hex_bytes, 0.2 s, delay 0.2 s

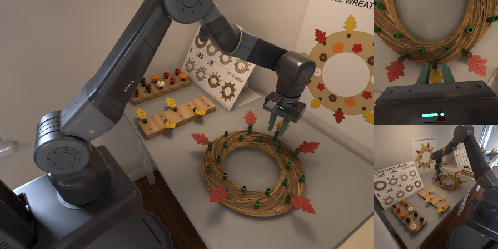R 285 534 549, 0 100 -1, -73 1 69, 28. Base. Camera 618, -2 67 74, 100 3 0

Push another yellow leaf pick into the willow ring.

8BF9F27B77FD7FB654BEA800800800
